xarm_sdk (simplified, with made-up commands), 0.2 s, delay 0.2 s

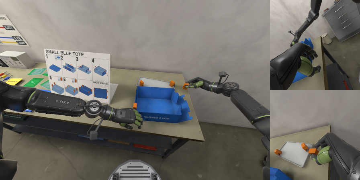R 597 -366 62, 14 87 -48, 98 -19 -8, 5, tips 15 31 124, 16 57 125, 7 45 63, -10 43 55, -22 42 51. L 305 -1 43, -2 -42 -91, 1 91 -42, 31, tips 15 -24 124, 21 -69 125, 4 -70 125, -13 -70 121, -28 -72 109. Base. Head 0 46. Camera 103 -2 521, 70 0 -72, 0 -100 0
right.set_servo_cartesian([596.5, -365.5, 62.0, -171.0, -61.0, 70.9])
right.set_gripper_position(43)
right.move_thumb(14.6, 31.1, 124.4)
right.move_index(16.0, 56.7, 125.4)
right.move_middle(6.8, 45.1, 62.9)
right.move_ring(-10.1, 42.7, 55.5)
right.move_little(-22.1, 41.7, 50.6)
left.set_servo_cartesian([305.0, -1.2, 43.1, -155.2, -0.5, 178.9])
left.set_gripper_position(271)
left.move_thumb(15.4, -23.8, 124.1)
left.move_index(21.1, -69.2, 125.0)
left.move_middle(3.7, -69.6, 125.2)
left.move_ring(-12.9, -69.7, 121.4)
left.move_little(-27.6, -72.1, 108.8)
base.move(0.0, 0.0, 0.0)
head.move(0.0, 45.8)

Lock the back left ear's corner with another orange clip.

right.set_servo_cartesian([596.4, -364.5, 57.2, -171.2, -60.8, 70.9])
right.set_gripper_position(0)
right.move_thumb(18.8, 63.6, 110.9)
right.move_index(22.8, 24.5, 107.5)
right.move_middle(6.7, 44.5, 63.5)
right.move_ring(-10.2, 42.9, 55.3)
right.move_little(-21.7, 41.7, 50.5)
left.set_servo_cartesian([305.0, -1.1, 42.9, -155.1, -0.5, 178.9])
left.move_thumb(15.4, -23.9, 124.1)
left.move_index(21.3, -69.7, 125.0)
left.move_middle(3.8, -69.7, 125.1)
left.move_ring(-12.4, -69.0, 121.3)
left.move_little(-27.7, -72.1, 108.8)
base.move(-0.1, 0.0, 0.0)
